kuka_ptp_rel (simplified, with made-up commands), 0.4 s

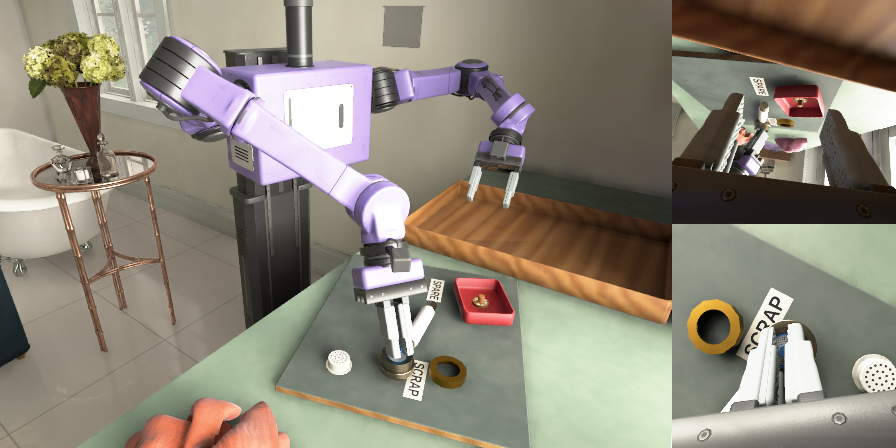R joints 119 32 40 93 -81 -57 -82, 629 -238 61, 45 -16 -88, -33 -94 0, 10. L joints 114 76 62 120 -49 -54 -22, 480 188 139, 25 -62 -74, 93 37 0, 65. Torso joints 689. Base. Camera 957 -625 497, -70 57 -43, 63 78 1

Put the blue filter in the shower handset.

R: PTP_REL {A1 0.74, A2 -0.03, A3 -0.02, A4 0.40, A5 0.77, A6 -0.68, A7 -0.02}
R: GRIP(24.7)
L: PTP_REL {A1 -0.82, A2 -15.25, A3 0.21, A4 -4.08, A5 -4.86, A6 8.76, A7 8.25}
